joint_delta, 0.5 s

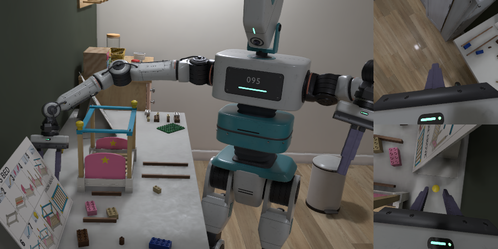R joints 80 71 -114 45 -47 55 -68, 472 -641 57, 30 16 -94, 46 -89 0, 48. L joints 131 71 -113 107 103 -81 -140, 477 336 344, 32 -14 -94, 6 -98 17, 0. Torso joints 386. Base. Camera 1508 330 772, -87 -36 -33, -40 91 6

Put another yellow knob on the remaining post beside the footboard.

R434451520435549487465500 B500500500
